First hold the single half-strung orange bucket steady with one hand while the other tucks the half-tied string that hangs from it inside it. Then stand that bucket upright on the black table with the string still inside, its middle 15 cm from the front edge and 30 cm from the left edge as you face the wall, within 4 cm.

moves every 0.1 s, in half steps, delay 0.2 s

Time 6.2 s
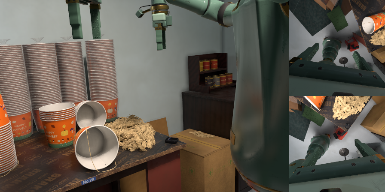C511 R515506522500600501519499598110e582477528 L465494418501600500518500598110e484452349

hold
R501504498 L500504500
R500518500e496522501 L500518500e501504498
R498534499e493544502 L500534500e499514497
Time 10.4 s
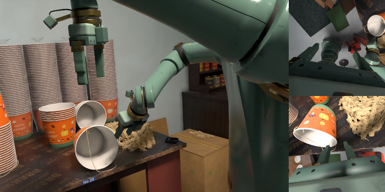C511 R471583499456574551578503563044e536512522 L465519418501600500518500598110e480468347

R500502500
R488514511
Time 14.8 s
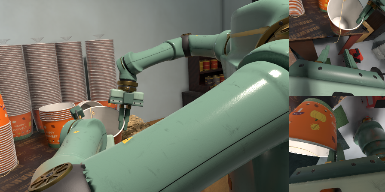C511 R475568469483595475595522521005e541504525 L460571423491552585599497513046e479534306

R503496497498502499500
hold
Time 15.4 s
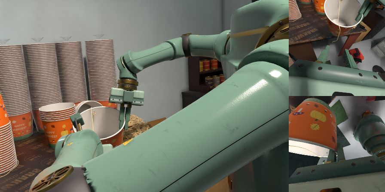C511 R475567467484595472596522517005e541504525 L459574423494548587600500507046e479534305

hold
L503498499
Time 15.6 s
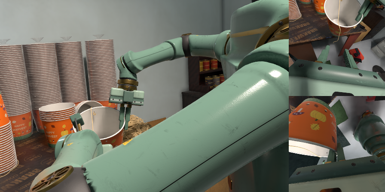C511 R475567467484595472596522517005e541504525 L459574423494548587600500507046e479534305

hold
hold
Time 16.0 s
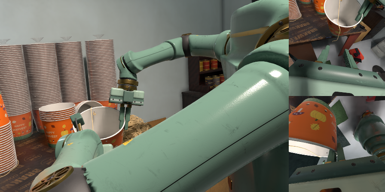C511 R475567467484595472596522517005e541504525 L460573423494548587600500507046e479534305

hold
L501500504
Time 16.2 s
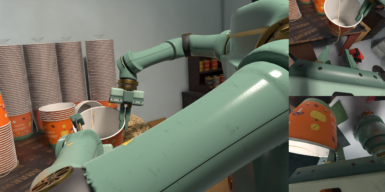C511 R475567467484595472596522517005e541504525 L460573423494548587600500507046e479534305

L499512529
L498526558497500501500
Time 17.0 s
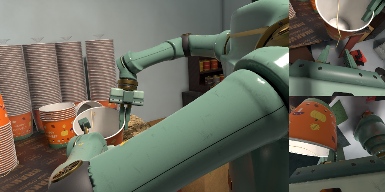C511 R475568467484595472596522517005e541504525 L459582442493550587600500507046e477541323

L500512521
hold
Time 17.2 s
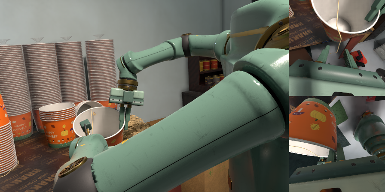C511 R475568467484595472596522517005e541504525 L458585446493550587600500507046e477542328

hold
hold
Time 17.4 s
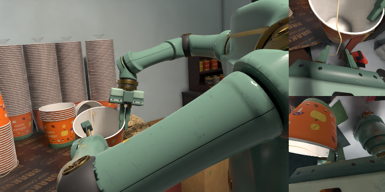C511 R475568467484595472596522517005e541504525 L458586448493550587600500508046e478543331

hold
hold
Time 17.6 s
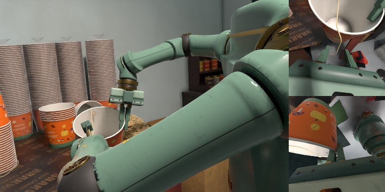C511 R475568467484595472596522517005e541504525 L458586448493550587600501508046e478543331

L501500498500500500460
L501500498500500500460
L500498500500500500460
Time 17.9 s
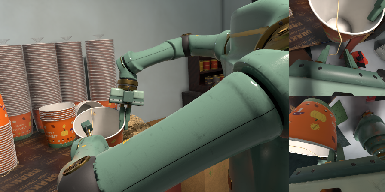C511 R475568467484595472596522517005e541504525 L458586448493550587600501508046e478543331

hold
hold
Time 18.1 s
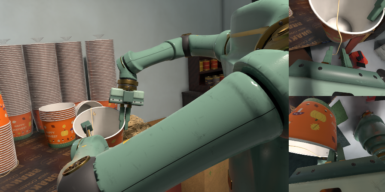C511 R475568467484595472596522517005e541504525 L458586448493550587600501508010e478543331

hold
hold
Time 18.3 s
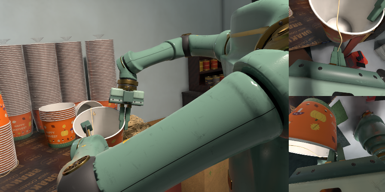C511 R475568467484595472596522517005e541504525 L458586448493550587600500508000e478543331

L502490492496500499500
L502474480494500500500
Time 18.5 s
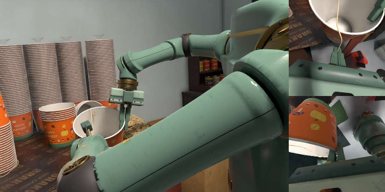C511 R475568467484595472596522517005e541504525 L458586448493550586600500508000e478543331

L502452469490500499500
L502432461486500498500
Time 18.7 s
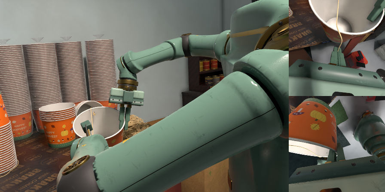C511 R475568467484595472596522517005e541504525 L458585448493551586600500508000e477543331

L501420471484502497500
L496414486482504498500
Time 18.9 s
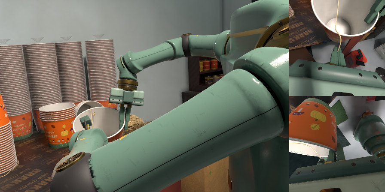C511 R475568467484595472596522517005e541504525 L458581444493553584600500508000e476540328

L494410500482504498500
L493408508482504498500
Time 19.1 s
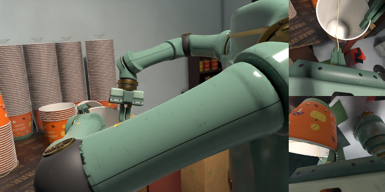C511 R475568467484595472596522517005e541504525 L459573441494558581600500507000e474533325

L488422524482506498500
L485438546479510500500
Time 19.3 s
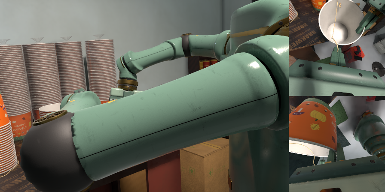C511 R475568467484595472596522517005e541504525 L458564441495563577600500506000e471525326

L485466567479510500500
L486494575483510501500
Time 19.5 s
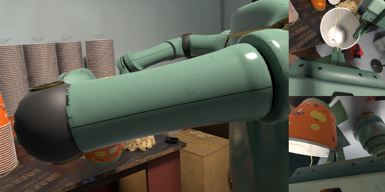C511 R475567467484595472596522517005e541504525 L456555442497568573600500504000e469517331

L491530568487508500500
L496560553491504501500
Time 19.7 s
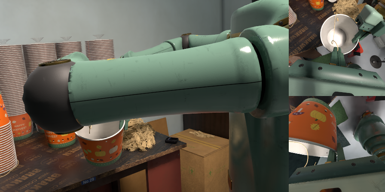C511 R475568467484595472596522517005e541504525 L455551449500574567600500500000e469512341

L497574541493502502500
L497570535
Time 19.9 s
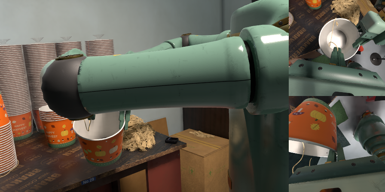C511 R475568467484595472596522517005e541504525 L454554457503577564600499497000e471512352

L499558529497500501500
L499548523
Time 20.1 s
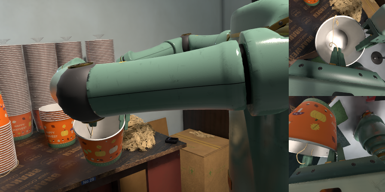C511 R475568467484595472596522517005e541504525 L453561462503579561600499495000e474516359

L500532513
L501514504499498502500
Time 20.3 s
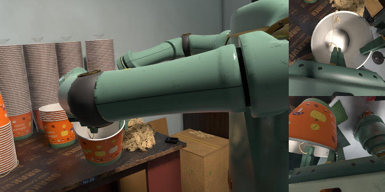C511 R475568467484595472596522517005e541504525 L453567465504580560600499495000e476520363

hold
hold
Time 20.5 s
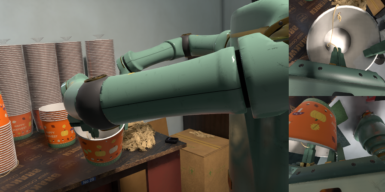C511 R475568467484595472596522517005e541504525 L453571467503580560600499495000e478522366

hold
hold
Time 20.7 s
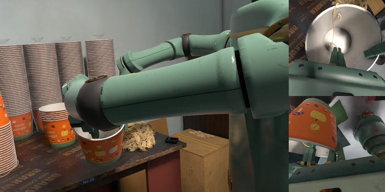C511 R475568467484595472596522517005e541504525 L453572467503580560600500496000e478522366

L501500498500500500538
hold
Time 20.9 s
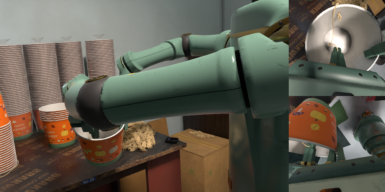C511 R475568467484595472596522517005e541504525 L453572467503580560600500496000e478522366

hold
L500498500
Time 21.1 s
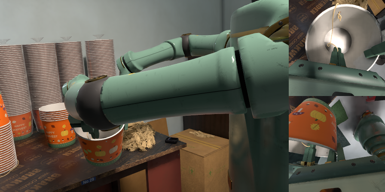C511 R475568467484595472596522517005e541504525 L453572467503580560600500496008e478522366

L499492496
L500480485e487482481
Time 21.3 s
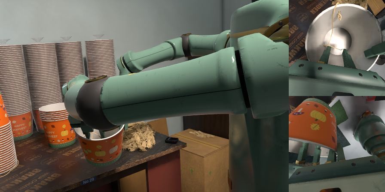C511 R475568467484595472596522517005e541504525 L453572467503580560600500496038e478522366

L499462470
L498446455
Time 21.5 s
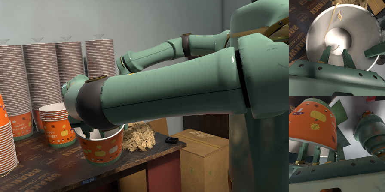C511 R475568467484595472596522517005e541504525 L453571466503580560600500496038e478522366

L498434447
L499432445
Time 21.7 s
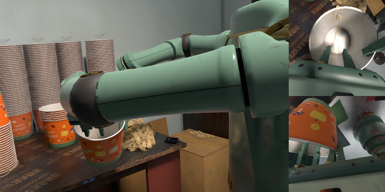C511 R475568467484595472596522517005e541504525 L453568464502580560600500496038e475519362

L501434446
L499440451
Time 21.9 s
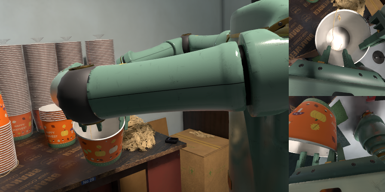C511 R475568467484595472596522517005e541504525 L453561458502580560600500496038e473515356

L499444456
L500452462
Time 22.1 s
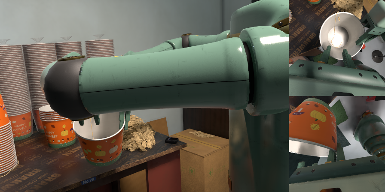C511 R475568467484594472596522517005e541504525 L453555453502580560600500496038e471511349

L501464471
L500482485
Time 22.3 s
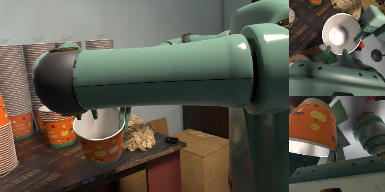C511 R475568467484595472596522517005e541504525 L452549448502580560600500496038e470508345

L501494496
hold
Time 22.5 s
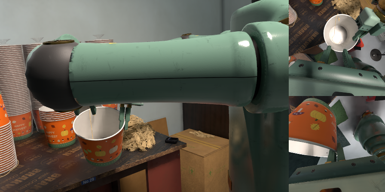C511 R475568467484595472596522517005e541504525 L452545445502580560600500496038e469506342

hold
hold
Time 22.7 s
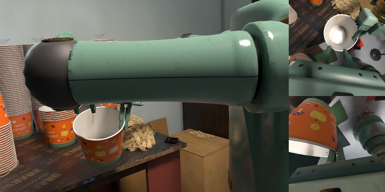C511 R475568467484595472596522517005e541504525 L452544444503580560600500496038e469506341

hold
R497500501
